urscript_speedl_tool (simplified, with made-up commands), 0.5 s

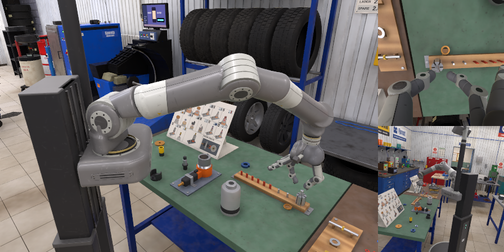R 422 630 873, -3 100 3, -63 -4 77, 24, tips 0 -24 175, 30 123 159, 0 23 178, -30 124 157. Base. Camera 752, -1 40 91, 100 2 0

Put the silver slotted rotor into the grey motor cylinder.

speedl(in_tool([-0.004, -0.016, 0.013, -0.01, 0.00, 0.00]), a=5)
rq_move(215)
set_thumb([0.000, 0.000, 0.000])
set_index([0.000, 0.000, 0.000])
set_middle([0.000, 0.000, 0.000])
set_ring([0.000, 0.000, 0.000])
set_base([0.000, 0.000, 0.000])
